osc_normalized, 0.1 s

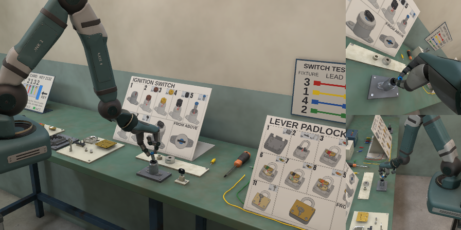R 480 -141 96, 14 -8 -99, 94 -31 16, 4, tips 15 33 124, 16 59 125, 7 45 63. Camera -310 -1100 650, 65 69 -32, 73 -68 -1

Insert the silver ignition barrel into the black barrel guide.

[0.005, 0.000, -0.011, 0.000, 0.000, 0.000, 1.00, 0.000, 0.000, 0.000, 0.000, 0.000, 0.000, 0.000, 0.000, 0.000]
